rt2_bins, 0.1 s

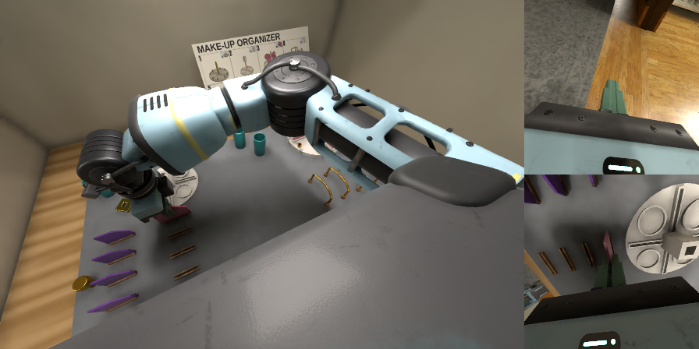R 444 115 864, 0 0 -100, 100 0 0, 3. L -161 268 388, -82 0 -57, 0 100 0, 0. Base. Head -25 56. Camera 182 -30 1289, 51 -24 -83, -42 -91 0

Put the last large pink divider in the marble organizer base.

0 128 128 140 128 128 128 255 128 128 128 128 128 128 254 128 128 128 128 128
